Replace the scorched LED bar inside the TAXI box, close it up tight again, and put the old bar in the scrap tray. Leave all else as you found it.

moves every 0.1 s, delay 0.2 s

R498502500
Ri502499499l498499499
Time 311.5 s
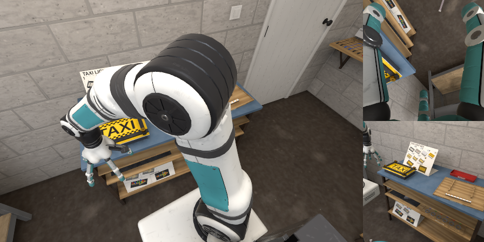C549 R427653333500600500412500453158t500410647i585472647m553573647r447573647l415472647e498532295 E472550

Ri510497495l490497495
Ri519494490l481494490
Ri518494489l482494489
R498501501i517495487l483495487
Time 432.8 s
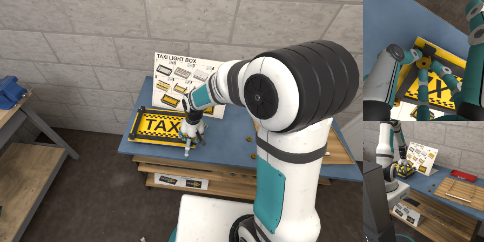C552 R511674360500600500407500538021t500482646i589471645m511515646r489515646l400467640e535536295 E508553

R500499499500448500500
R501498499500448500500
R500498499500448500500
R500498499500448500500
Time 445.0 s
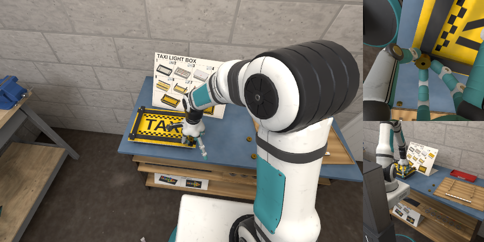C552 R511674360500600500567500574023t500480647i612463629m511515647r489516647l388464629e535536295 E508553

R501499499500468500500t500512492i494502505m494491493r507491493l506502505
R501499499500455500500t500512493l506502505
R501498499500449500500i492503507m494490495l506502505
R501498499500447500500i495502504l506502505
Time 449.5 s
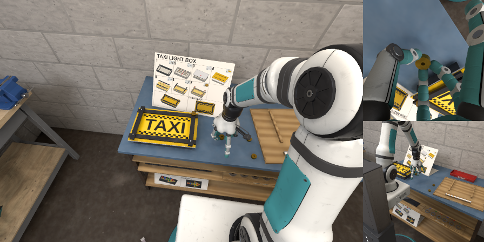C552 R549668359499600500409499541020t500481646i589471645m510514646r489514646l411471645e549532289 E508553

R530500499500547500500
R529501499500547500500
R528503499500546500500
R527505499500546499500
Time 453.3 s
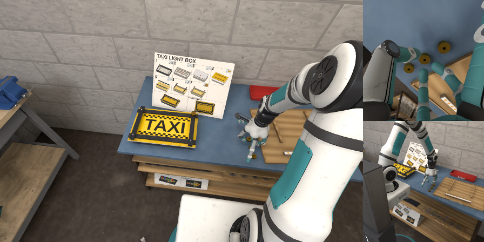C552 R578677364500600501600500500025t500480644i608465634m512517644r488517644l392465634e560537299 E508553

R458479523
R458490523t500498501m501502501
R459496522500499501500
R459499522
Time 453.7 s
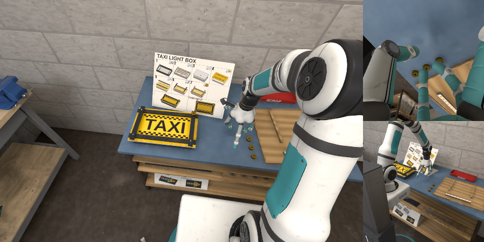C552 R561667374500600499600500501034t500475647i612463629m514520646r485520646l388463629e553536298 E508553

R459500522501499500500
R459500522501499500500
R460500521
R460500522500499501500
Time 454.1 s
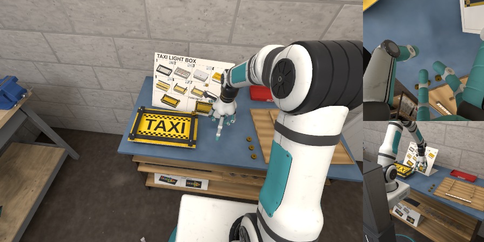C552 R543667384501600500600499503034t500475647i613463629m514520647r485521646l387463629e547540305 E508553

R460499522
R460499522501499501500
R462499520501499500500
R471499515500499500500
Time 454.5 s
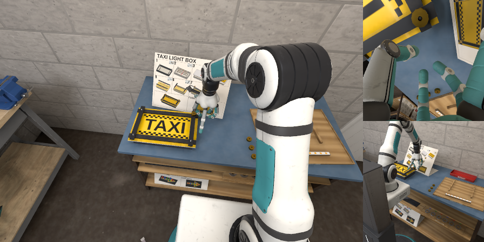C552 R525667394500600499600500504035t500475647i613463629m514520647r485521646l387463629e540546312 E508553

R481500510
R492499504
R498499500
hold
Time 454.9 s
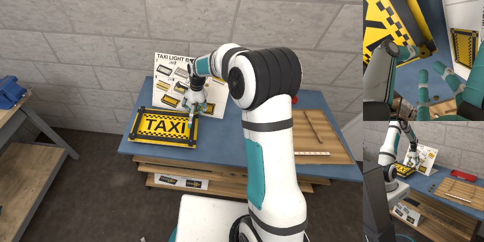C552 R516667399501600499600499505035t500475647i613463629m514520647r485521646l387463629e536550315 E508553

hold
R501505499501500501500
R501510499
R501511499
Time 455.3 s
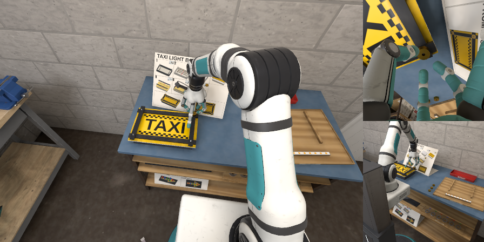C552 R516668399500600500600500505035t500475647i613463629m514520647r485521646l387463629e535550316 E508553

R501510499501499500500
R501508498
R501506498
R501503499
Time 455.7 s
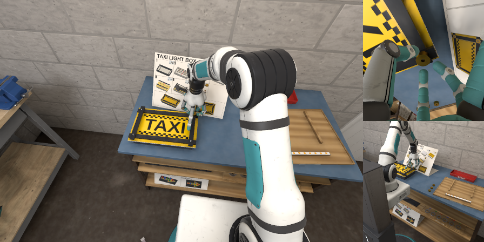C552 R516673399500600501600500506035t500475647i613463629m514520647r485521646l387463629e535551317 E508553

hold
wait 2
Rt500503500m498497500r502498500
Rt500505500m497496500r503496500
Rt500505500m497495500
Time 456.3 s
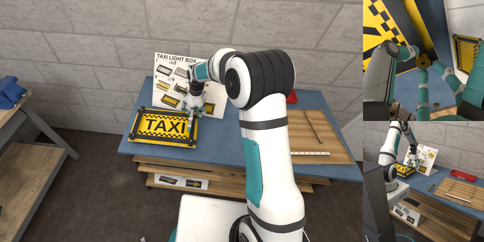C552 R516674399500600501600500506034t500475647i613463629m514520647r485521646l387463629e535552318 E508553

Rt500505500m497495500r503496500
R501499499500499501500t500505500m500499499r503496500
R500499499500498501500t500500499r503496500
R501499499500496500500t500508495i499501501m494491495r504494496l501500501
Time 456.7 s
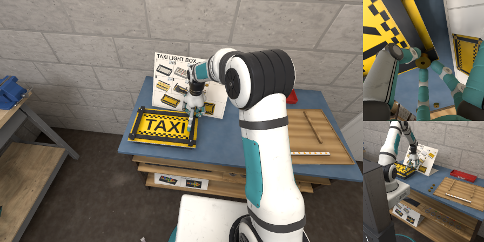C552 R516674399500600501600500506025t500480647i613463629m512518648r488516647l387463629e535552318 E508553

R501499499500493500500t500524484i497501503m486478486r513482486l502501502
R501499499500486500500t500536471i495502504m480471475r520472474l504502504
R500498498500478500500t500533475i494502505m483475479r518476478l506502505
R500498498500465500500t500529479i494502505m486478483r516479482l506502505
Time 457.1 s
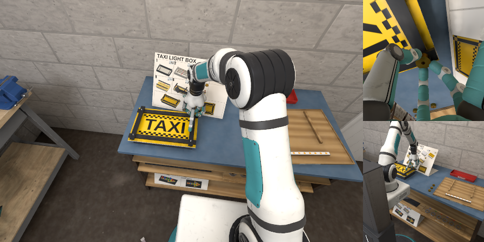C552 R516674399499600500599501514019t500482646i611464630m509514645r489514646l389464630e535552318 E508553

R501498498501454500500t500528480i494502505m486477483l506502505
R501498498501449500500t500532476i494502504m484474480r518476479l506502505
R501498499500448500500t500535471i494502504m482472475r519473475l506502504
R501498499500447499500t500537467i494502504m480469471r521470471l506502504
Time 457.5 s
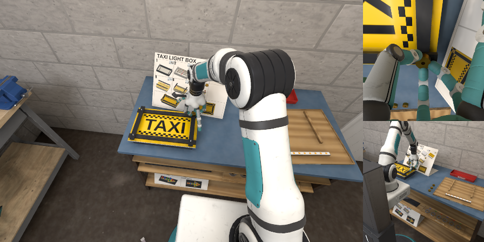C552 R516674399499600501576500565019t500483645i604466636m509515646r490514646l396466636e535551317 E508553

R501498499500447499500i494502504l507502504
R501498499500448500500t500537468i493502504r521471472l507502504
R501498499500448500500i493502504l507502504
R501498499501447500500i494502503l506502503
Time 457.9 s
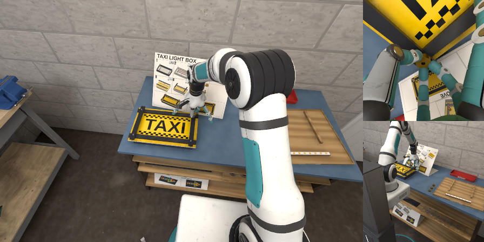C552 R516674399500600500509500600018t500483645i596469641m509514646r490514646l403469641e535552318 E508553

R501498499501447500500
R501498499500448500500
R501498500500451499500
R501498500500469500500
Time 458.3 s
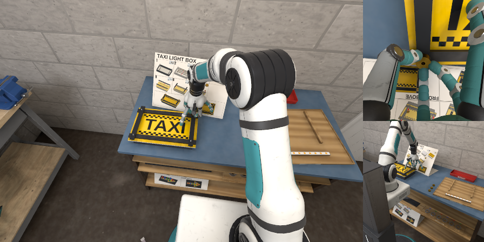C552 R516674399499600501436499577018t500484645i590471644m509515646r490515646l410471644e535551318 E508553

R501498499501489500500
hold
R501498499500500500500t500536469r520470472l501500501
Rt500533474i498501501m482471475r518473476l503501501
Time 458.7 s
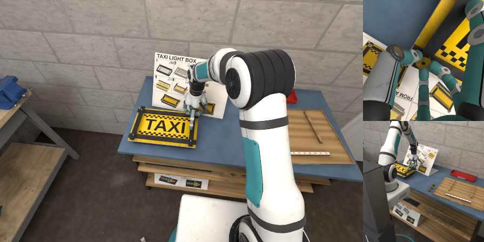C552 R516674399499600501413499549018t500484645i590471645m509514646r490515646l410471644e535551317 E508553

Rt500528479i497501501m485475480r515476480
Rt500521487i499500501m489481487r511482487l501500501
Rt500508496i501500500m496493496r504494496l498499500
R501498499500501500500t500500499i502499499m499500500r501500500l498499499
R501499499500504500500t500500499m500501500r500501500
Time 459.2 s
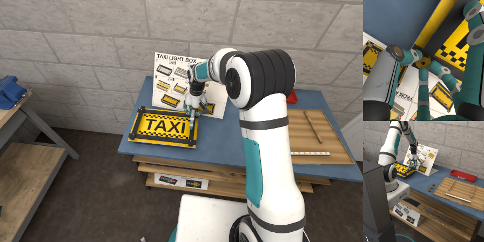C552 R516674399499600500413499549020t500482646i589471645m510515646r489515646l411471646e535552318 E508553

R501499499500508500500t500500499
R501499499500523500500m500500499r500500499
R501499499500540500500t500498499m501502499r498501499
R501499499500548500500r498501499
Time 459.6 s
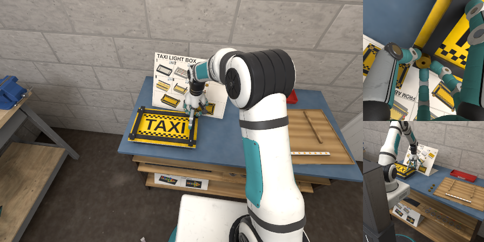C552 R516674399499600500422499563024t500480646i590471645m511516646r489517646l411471645e535552318 E508553

R500499499500549500500
R500499499500549501500t500499500i506498497m501501500r499502500l493498497
R501499498500549501500t500499501i513496493m502501501r499501501l486496492
R501499498500549500500r499501501l487496492
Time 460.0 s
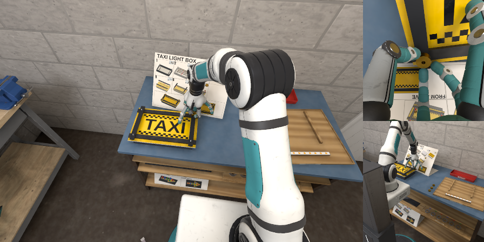C552 R516674399500600501483499598028t500478645i591470644m512518646r487518645l409470644e535552318 E508553

R501499499500549500500t500499502i512496492l488496491
R501499499500548501500t500499501i510497492l490497493
R501499499500548501500i509497493m501501500l492498494
R501499499500549500500t500499500l495498496
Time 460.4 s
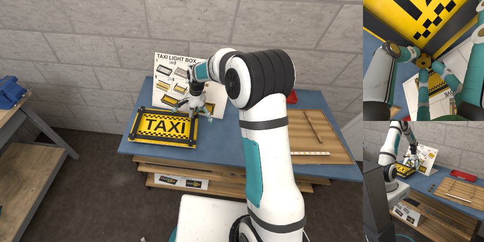C552 R516674399499600501552500585030t500477647i606465635m513519646r486519646l393465634e535552318 E508553

R501499499500549500500i503499497
R501499499500549501500
R501498499500546501500i501500499l499500499
R501498499500529500500
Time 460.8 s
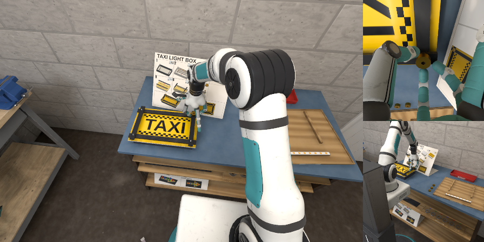C552 R516674399499600501596500529032t500476647i611464630m514520646r486519646l388463630e535552318 E508553

hold
R500499498500501500500
hold
R501499499t500502500m499499500r501499500
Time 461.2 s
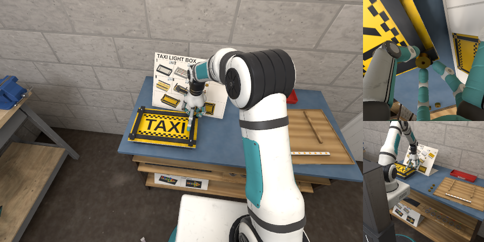C552 R516674399500600501600500504032t500476647i613463629m514520646r486519646l389464631e535552318 E508553

Rt500505500m497496500r502496500
R501499499500499500500
R501499499500498500500t500505500m497496500r503496500
R501499499500496500500t500501500m500499500r501500500
R501499499500490500500t500505497i498501502m498497498r503497498l499500499
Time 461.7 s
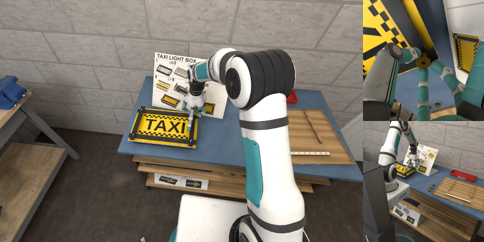C552 R516674399500600500600500505024t500480647i613463629m512516647r488516647l389464631e535552318 E508553

R501499499500482500500t500510494i494502505m495493495r505493495l502501502
R501499499500467500500t500513493i494502505m494491494r507491494l506502505
R501499499501453500500i494502505l507502506
R501498499501447500500i494502505l507502505
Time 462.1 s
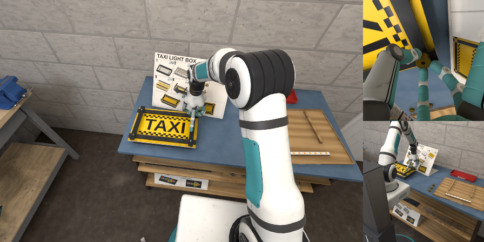C552 R516674399500600500597500525021t500482646i609465632m511515646r489515646l390465632e535552318 E508553

R501498499500446500500i494502505m495492496l506502504
R501498499500445500500i494502504l505502503
R501498499501445500500i494502504l506502504
R501498499501446500500i493502504l507502504
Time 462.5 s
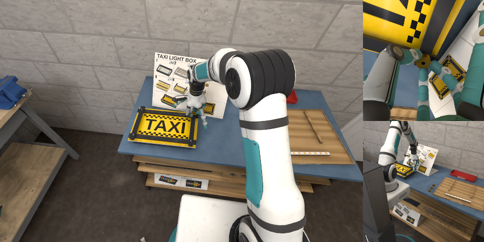C552 R516674399499600500551500586021t500482646i602467638m510515646r489515646l399467639e535552318 E508553

R501498499500446499500i493502504
R501499499500446499500
R501499499501445500500i495502502l504501502
R501498499501445500500
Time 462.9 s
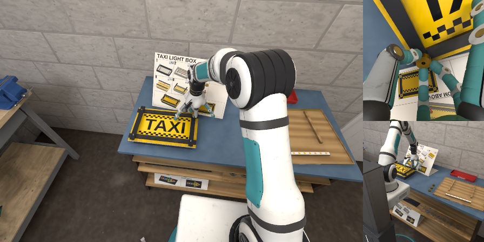C552 R516674399500600500473500596021t500482646i594469643m511515646r489515646l406469643e535552318 E508553

R501498499500449500500i497501501l503501502
R501498499500468500500
hold
hold
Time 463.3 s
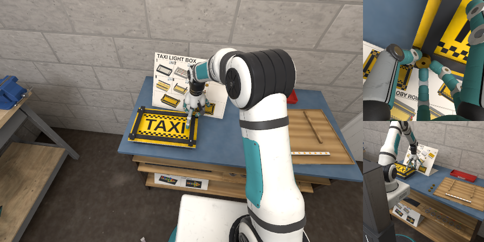C552 R516674399499600500415499552021t500482646i590471644m511515646r489515646l409470645e535552318 E508553

Rm495491495r505491495l499500499
Rt500509495m496493496r504493496
R500499499500502500500t500503499m499498499r501498499l499500500
R500499499500506500500t500499500m500501500r500501500l500500501
R500499499500522500500m500501500l501500501
